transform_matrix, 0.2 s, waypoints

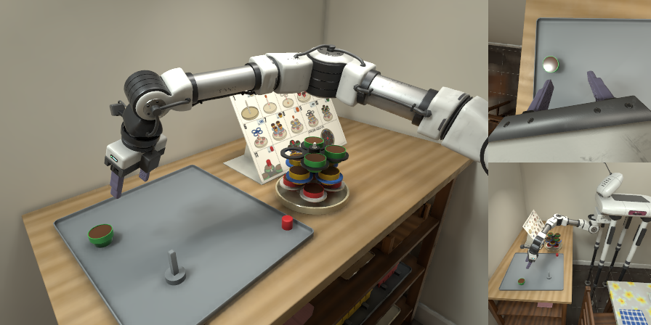R 783 434 146, 43 14 -89, 33 -94 1, 66. Base. Camera 179 615 482, 69 -56 -46, -65 -76 -4
matrix: 0.840 0.330 0.430 0.783 0.298 -0.944 0.141 0.434 0.453 0.010 -0.892 0.146; gripper: 0.066
base: 0.000 0.000 0.000

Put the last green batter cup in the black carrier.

matrix: 0.784 0.442 0.436 0.806 0.389 -0.897 0.211 0.479 0.484 0.004 -0.875 0.122
